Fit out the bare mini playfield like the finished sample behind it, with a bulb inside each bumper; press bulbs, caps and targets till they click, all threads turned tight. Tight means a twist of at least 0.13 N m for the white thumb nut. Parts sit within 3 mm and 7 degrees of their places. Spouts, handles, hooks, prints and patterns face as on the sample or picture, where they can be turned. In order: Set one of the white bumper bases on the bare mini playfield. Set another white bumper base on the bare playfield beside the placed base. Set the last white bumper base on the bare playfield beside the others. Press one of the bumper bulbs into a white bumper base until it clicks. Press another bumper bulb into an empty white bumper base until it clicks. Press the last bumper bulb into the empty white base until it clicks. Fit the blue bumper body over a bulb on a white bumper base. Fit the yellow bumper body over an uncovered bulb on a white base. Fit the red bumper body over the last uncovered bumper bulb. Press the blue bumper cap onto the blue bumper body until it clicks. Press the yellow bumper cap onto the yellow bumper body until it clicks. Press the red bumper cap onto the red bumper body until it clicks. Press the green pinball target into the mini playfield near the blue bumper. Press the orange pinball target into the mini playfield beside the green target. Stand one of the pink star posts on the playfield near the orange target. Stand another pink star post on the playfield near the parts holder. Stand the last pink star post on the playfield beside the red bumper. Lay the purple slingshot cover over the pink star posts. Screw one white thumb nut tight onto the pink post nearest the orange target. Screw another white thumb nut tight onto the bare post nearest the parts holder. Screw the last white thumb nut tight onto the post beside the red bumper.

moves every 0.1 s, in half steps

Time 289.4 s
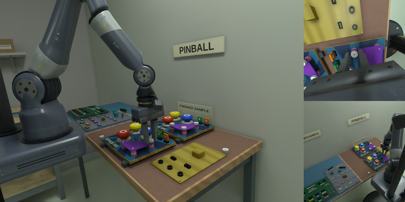C513 R496571397500600500431500428027e455438398

R504488500500450500500
R513478499500480500506
R534470497500482500500
R554470494500472500500
R570478494500466500500
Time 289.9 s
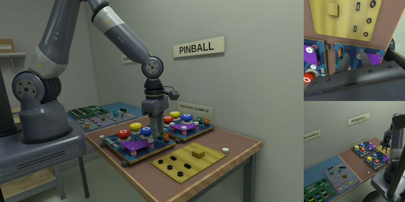C513 R505564397500600500454500411033e454437398

R578484494500464500500
R580490494500464500500
R581494492501464498500
R581498492501464498500
R583502493500462500500
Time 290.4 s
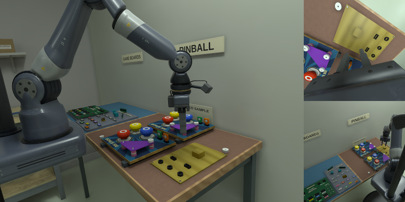C513 R525563395500600501484501401033e464445397

R580506494500462500500
R580510494501462498500
R578514494499462497500
R578520494498462499500
R574526494500464500500
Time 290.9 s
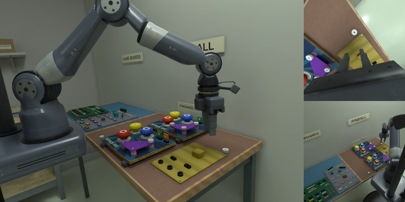C513 R550567394499600500523500403033e478459396

R568534493501464498500
R552536495501464498500
R536536497501462498500
R518530499501464498500
R507522499498468499500
